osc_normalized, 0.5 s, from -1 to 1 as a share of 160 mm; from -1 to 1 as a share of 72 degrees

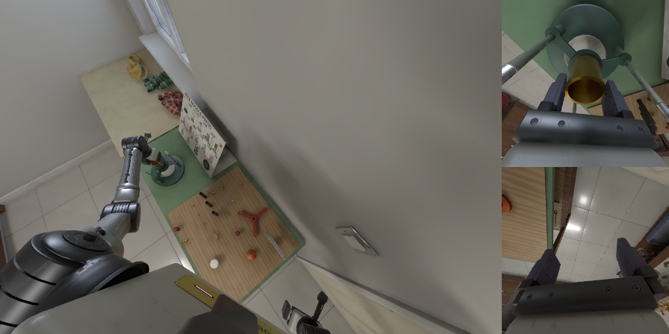R 49 -250 203, 0 0 -100, 0 -100 0, 94. L 301 642 146, -1 0 -100, 40 -92 0, 58. Base. Head 27 68. Camera 210 26 960, 33 17 -93, 46 -89 0

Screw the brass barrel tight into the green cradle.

[0.000, 0.000, 0.000, 0.000, 0.000, 0.000, -1.00, -0.002, 0.007, -0.003, -0.008, -0.002, -0.823, 0.01, 0.000, 0.000, 0.000, 0.000, 0.000]
